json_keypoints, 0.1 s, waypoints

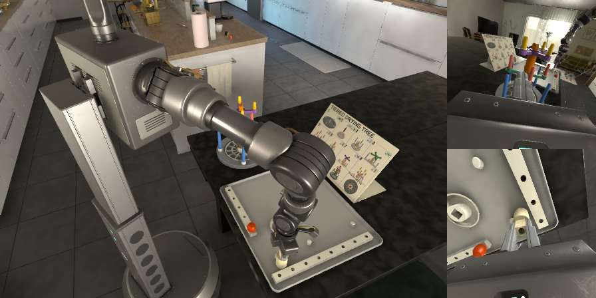R 189 -582 871, 0 0 -100, -58 -81 -1, 18. L 580 130 1028, 6 -100 0, -100 -6 0, 0. Base. Camera -272 -827 1753, 52 57 -64, 71 -70 -5
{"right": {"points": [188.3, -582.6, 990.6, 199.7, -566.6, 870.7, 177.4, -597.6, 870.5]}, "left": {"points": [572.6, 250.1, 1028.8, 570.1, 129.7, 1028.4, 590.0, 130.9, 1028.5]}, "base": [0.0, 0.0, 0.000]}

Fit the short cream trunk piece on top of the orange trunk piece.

{"right": {"points": [188.7, -581.3, 990.8, 194.2, -573.4, 870.8, 182.5, -589.7, 870.8]}, "left": {"points": [572.6, 250.4, 1027.2, 569.8, 130.0, 1028.3, 590.2, 131.2, 1028.3]}, "base": [0.0, 0.0, 0.001]}
